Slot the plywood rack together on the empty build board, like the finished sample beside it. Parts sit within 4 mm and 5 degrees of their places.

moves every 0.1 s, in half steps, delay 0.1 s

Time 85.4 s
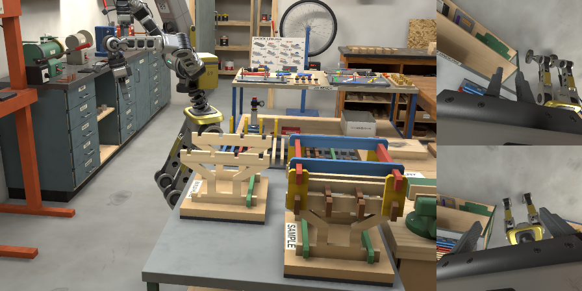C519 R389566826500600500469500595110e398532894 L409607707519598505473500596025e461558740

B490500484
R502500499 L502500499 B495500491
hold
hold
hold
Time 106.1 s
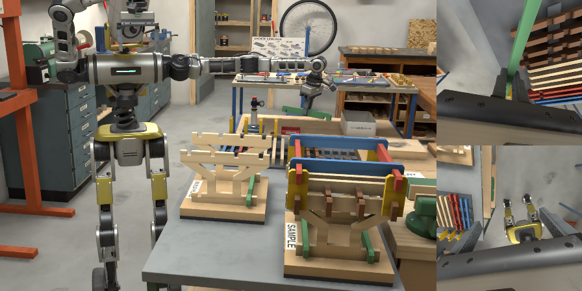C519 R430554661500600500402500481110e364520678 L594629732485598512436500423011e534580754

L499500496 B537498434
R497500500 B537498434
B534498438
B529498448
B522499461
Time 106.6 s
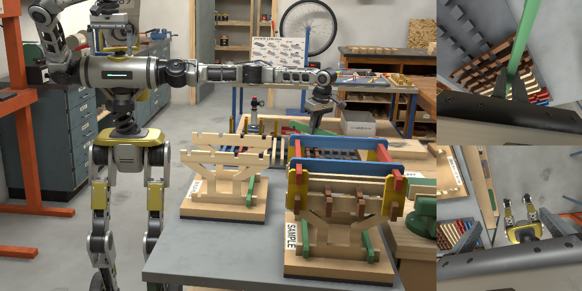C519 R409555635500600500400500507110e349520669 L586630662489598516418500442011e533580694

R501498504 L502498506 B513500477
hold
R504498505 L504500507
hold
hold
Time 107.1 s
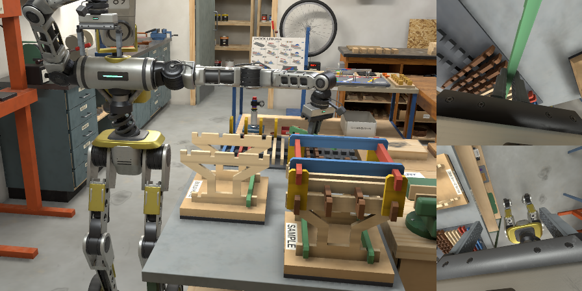C519 R406554632500600500401500511110e347521668 L584629653489598516416500446011e532580686

L497500497
hold
hold
hold
L475486487500504500500
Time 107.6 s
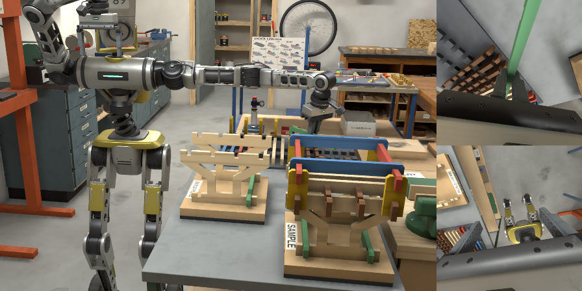C519 R405554632500600500401500511110e347521668 L584629653489598516416500446011e532580687

L449472475500510500500
L427462468500514500500
L416456461498514501500
L412452460500514503500
L412452460501516502500
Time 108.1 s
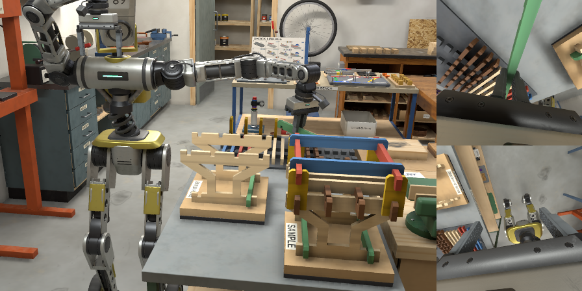C519 R405554632500600500401500511110e347521668 L567621645492598517411500455011e532573695

L414452458500516500500
L414454458498514501500
L425464465498512501500
L437476470501512502500e497500479
L444482472501512502500e496486480
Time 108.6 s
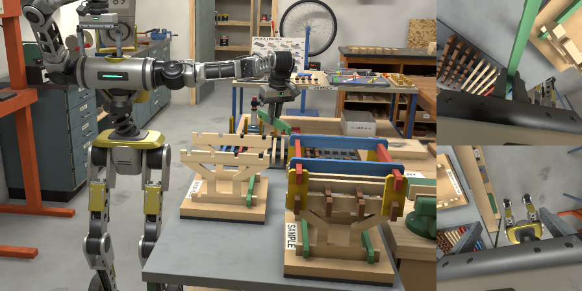C519 R405554632500600500401500511110e347521668 L545609635494598518406500467011e532574693

L443490470500510500500e496486480
L441494472498510501500e497494481
L441498472498510501500e494474484
L433498465498512501500e484434482
L417498458500516500500e471406470
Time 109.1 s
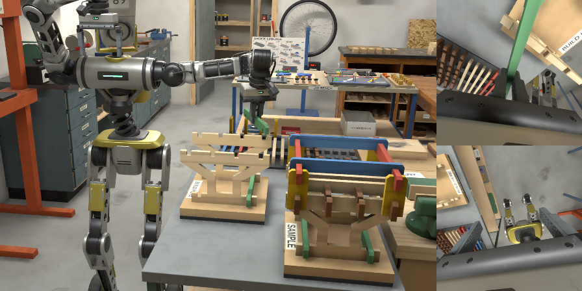C519 R406554632500600500401500511110e347521668 L527607626496598519402500478011e530565687

L404498453500518500500e465416456
L403498452498518501500e464438449
L406498452498516501500
L406498452498516501500
L404498453498518501500
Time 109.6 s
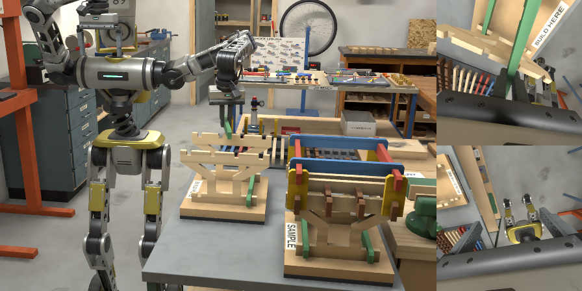C519 R406554632500600500401500511110e347520668 L503607615499598520400501493011e521549676

L404498453498518501500
L406498452498516501500e447478435
L406498452498516501500e442484436
L418498457498516501500e449494444
L436496466498512501500e464506455
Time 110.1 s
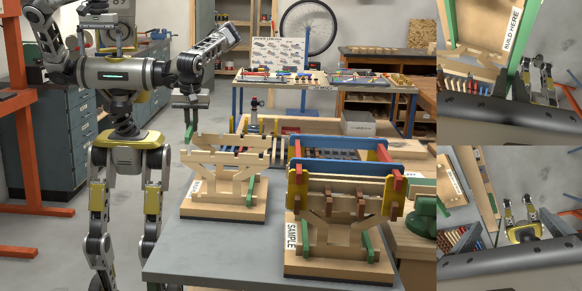C519 R405554632500600500401500511110e347521668 L475607602502598520401500511011e504541656

L460498479498506501500e479506473
L485500492e491502489
Le499500498
hold
hold
hold
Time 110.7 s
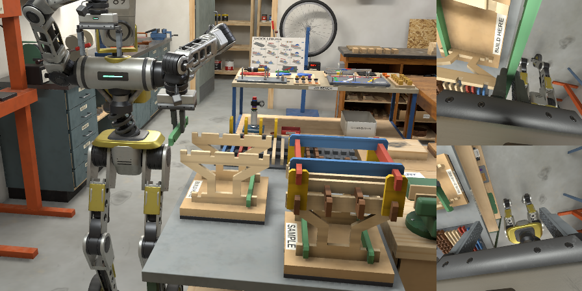C519 R405554632500600500401500511110e347521668 L470607599502598519401499514011e501542652

L501522502500502497500
L503546503
L504560502
L503560500
L500562500
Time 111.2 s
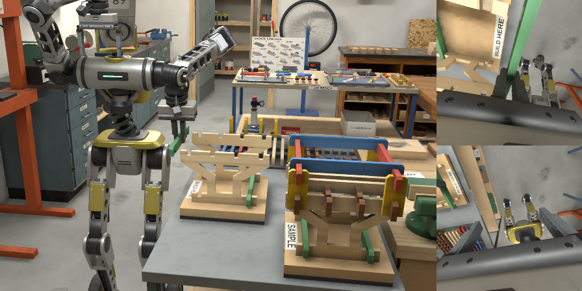C519 R405554632500600500401500511110e347521668 L470619600504598519401501515011e502546650

L501562502
L511558498
L523554496
L536546496
L547538494
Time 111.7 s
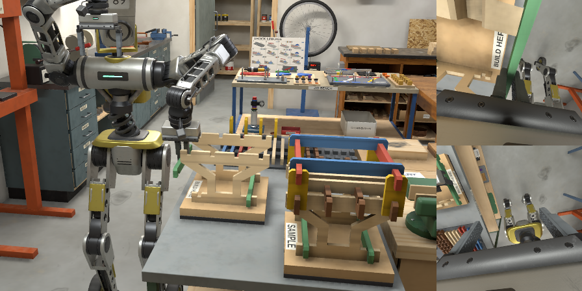C519 R405554632500600500401500511110e347521668 L475634599504598519401501515011e503552648

L552532492
L552532492
L549530495
L541526496
L526514496
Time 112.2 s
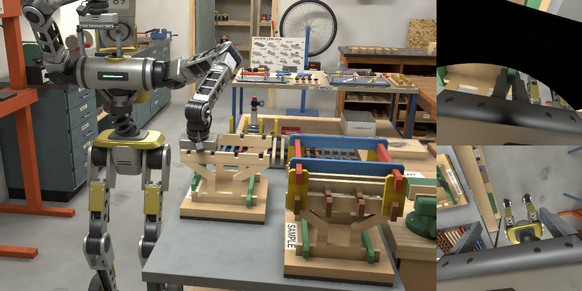C519 R405554632500600500401500511110e347521668 L487642597503598519401500515011e507557648

hold
hold
hold
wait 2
L500504500
L499510498
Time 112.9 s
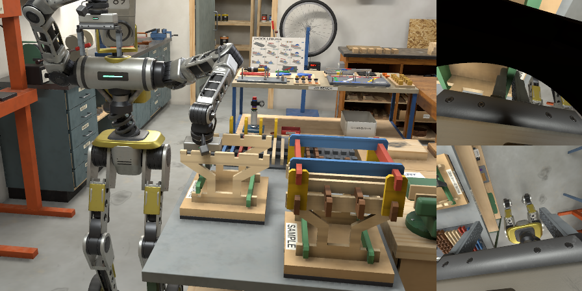C519 R405554632500600500401500511110e347521668 L489643597504598519401501515011e508558648

L500512500
L498510501
L498510501498498501500
L500512500
L500512500
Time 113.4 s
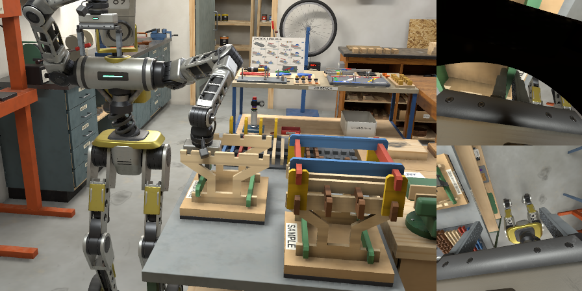C519 R405554632500600500401500511110e347521668 L489646597503598518401500514011e508559648

L500512500
L502512499
L503512500
L500510500
L497510500
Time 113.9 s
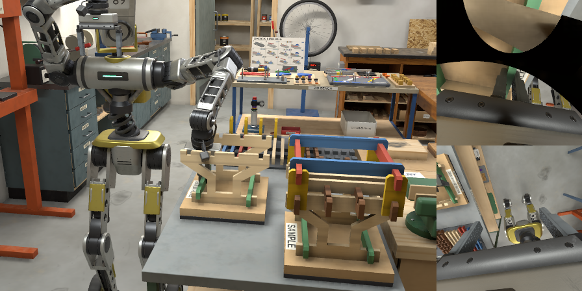C519 R405554632500600500401500511110e347521668 L489648597503598519401500514011e507560647

L500512500
L502514499
L500518500
L500518500
L500516500
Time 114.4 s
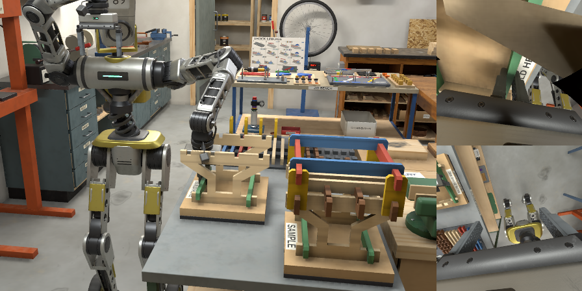C519 R405554632500600500401500511110e347521668 L489650597503598518401500514011e507561647

L500516500
hold
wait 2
L500506500
L500496500
L497494500
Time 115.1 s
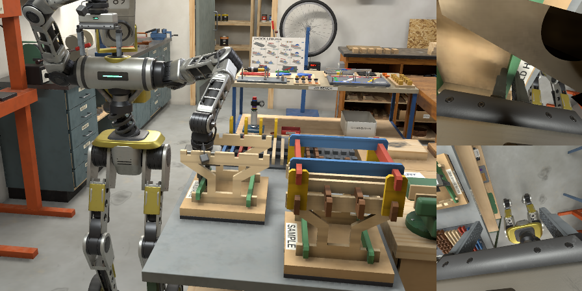C519 R405554632500600500401500511110e347521668 L489650597503598518401500514011e507561647

hold
L497498500
L497502500
L497506500503502500500
L497508500
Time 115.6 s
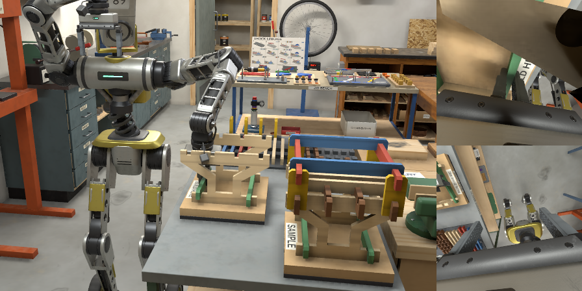C519 R405554632500600500401500511110e347521668 L489650597503598518401500514011e507561647

L497512500
L500514500500500500500
L500516500500498500500
L502518499
hold
L500518500501500502500
hold
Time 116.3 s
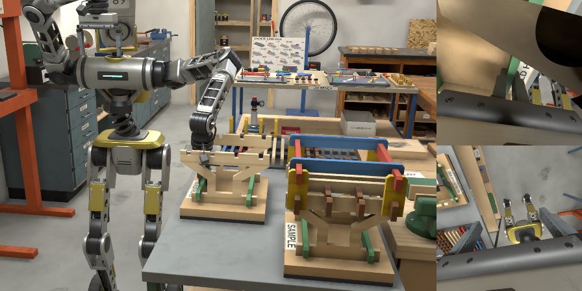C519 R405554633500600500401500511110e347521668 L489650597503598519401500514011e507561646

hold
L500508500
L500498500
L502494499
hold
L502498499
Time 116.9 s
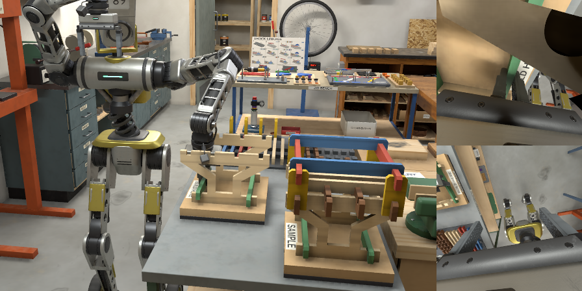C519 R405554632500600500401500511110e347521668 L489650597502598519401500514011e507561647

L502504499
L502506499
L502508499499498498500
L502510499
L502512499
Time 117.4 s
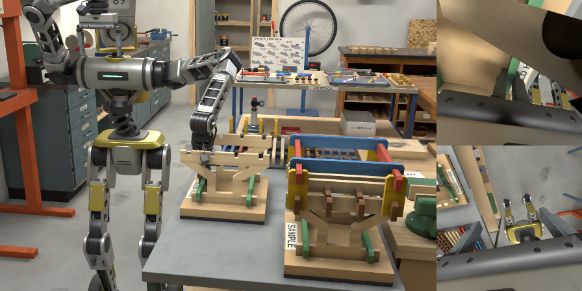C519 R405554632500600500401500511110e347521668 L489650597503598519401500514011e507561646

L502512499
L502514499500500500500
L500516500500502500500
L500518500
L500520500500504500500
L498522501
hold
L498516501
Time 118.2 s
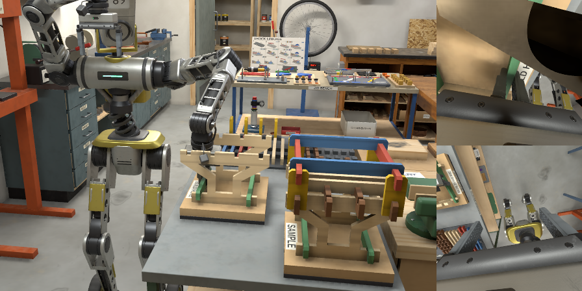C519 R405554633500600500401500511110e347521668 L489651597503598518401501515011e507562646

L498510501500500500500
L500510500500498500500
hold
hold
L502502499
hold
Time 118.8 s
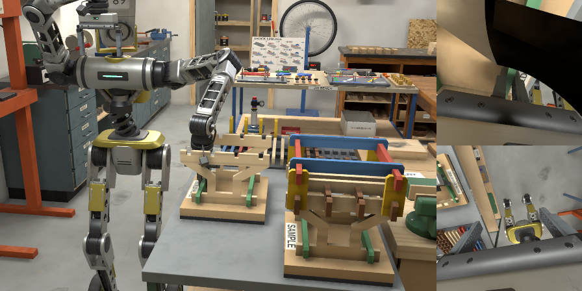C519 R405554632500600500401500511110e347521668 L489652597503598519401501514011e507562646

hold
hold
L500500500
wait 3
L500500500500500500514
hold
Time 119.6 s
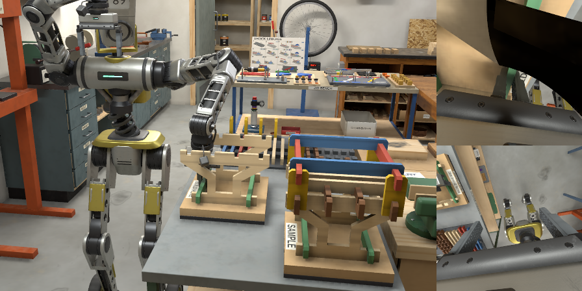C519 R405554632500600500401500511110e347521668 L489652597503598519401501514024e507562646

hold
hold
L500494500
L501472502
L502444506500500500508
L509416513
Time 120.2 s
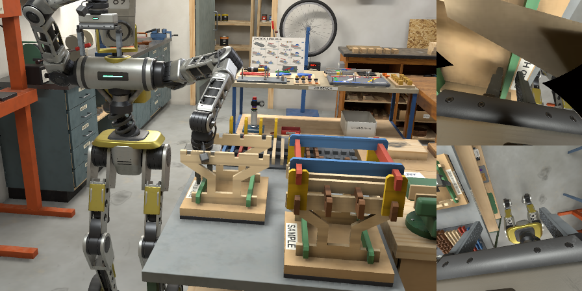C519 R405554632500600500401500511110e347521668 L489648597503598519401500514027e507561647

L515400521
L522398529498500501500
L526400533
L530402538500500500500
L534410542500500500500
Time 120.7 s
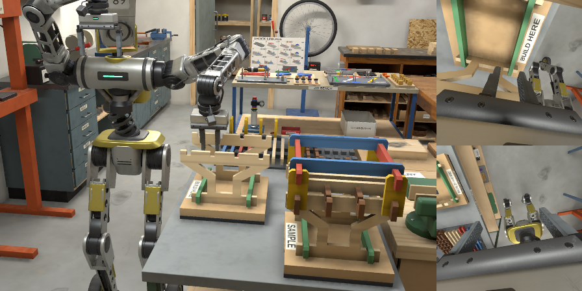C519 R405554632500600500401500511110e347521668 L496618605502599517401500514033e516551663

L548438559497500500500
L561470574497500500500
L567494580497498500500
L563504575497498500500
L546508556e531608545
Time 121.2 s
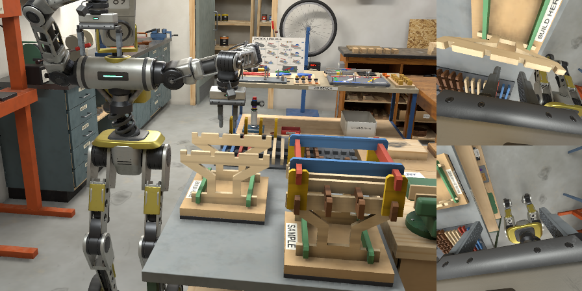C519 R405554632500600500401500511110e347521668 L511609624502599513401500514033e530568685

L525510532e513568521
L509508513502502499500e505530506
L505506509e502488514
L508506512
L513506518
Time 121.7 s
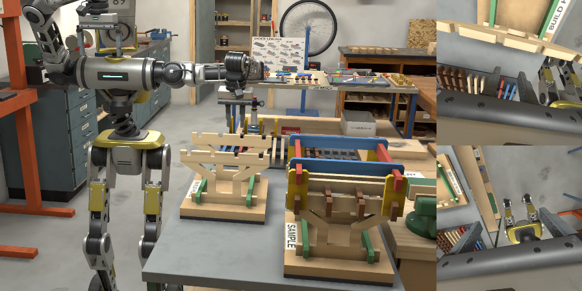C519 R405554632500600500401500511110e347521668 L515611628502599513401500514033e532576688

L514508517
L513506515
L512506514498500501500
L512506514e493466525
L510506515e493468522
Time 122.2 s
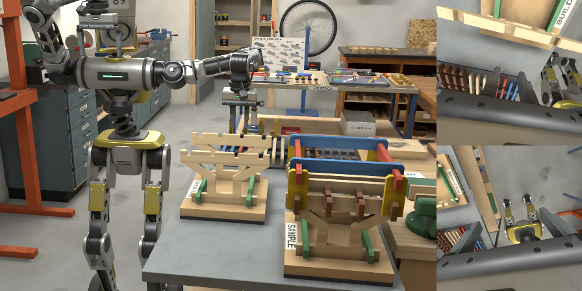C519 R405554632500600500401500511110e347521668 L519613633501599512401500514033e530563697

L521512527499500498500
L543522553497500500500
L560532575496500501500
L563536583496500501500
L565536581496500501500
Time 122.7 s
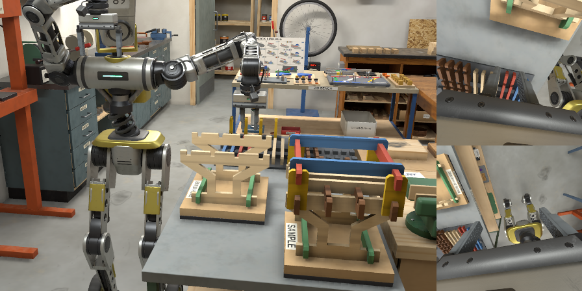C519 R405554632500600500401500511110e347520668 L531620648501600510401500514033e525552713

L564536580497500500500
L564536580497500500500
L565536581497500500500
L565536581497500500500
L565536581496500501500
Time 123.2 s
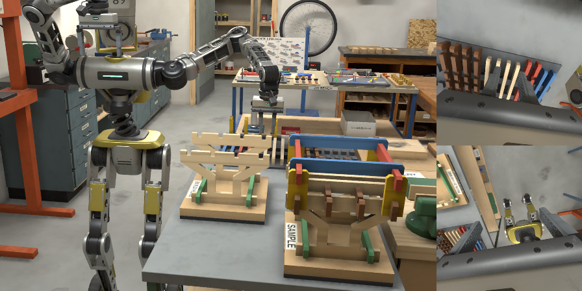C519 R405554632500600500401500511110e347520668 L547629668501600506401500514033e521551726

L564536580494500500500
L562536581
L562534581497500500500
L564534580497500500500
L560532572497500500500
